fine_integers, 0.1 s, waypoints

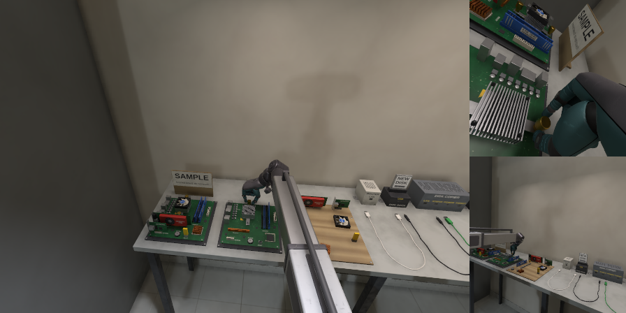R 853 114 44, 0 1 -100, 38 92 1, 4, tips 16 31 122, 17 66 122, 6 35 81, -8 30 74, -17 31 64. Base. Camera 45 173 782, 85 1 -52, 2 -100 0
85322,11357,4439,-6131,-30746,-152,430,1552,3099,12199,1743,6585,12226,596,3472,8117,-757,2989,7421,-1693,3136,6420,0,0,0

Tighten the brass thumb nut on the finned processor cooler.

85324,11390,4447,-6130,-30746,-151,0,252,3599,12199,2943,6085,12226,588,3465,8028,-756,3005,7334,-1679,3148,6342,5,19,3
